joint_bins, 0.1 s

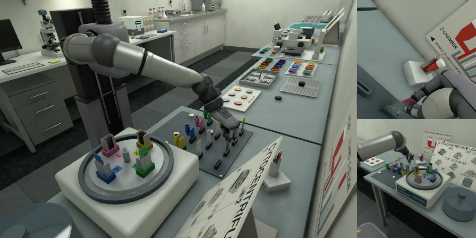R joints 101 17 54 71 -112 -47 79, 651 -45 67, 4 -1 -100, 99 -12 4, 0, tips 13 33 104, 15 42 105, 6 36 59, -8 34 53. Torso joints 722. Base. Camera 854 -571 489, -52 67 -52, 81 59 -5

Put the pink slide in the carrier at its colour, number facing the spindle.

134 131 129 132 133 126 122 0 128 128 128 128 128 128 128 128 128 128 128 127 128 128 128 128
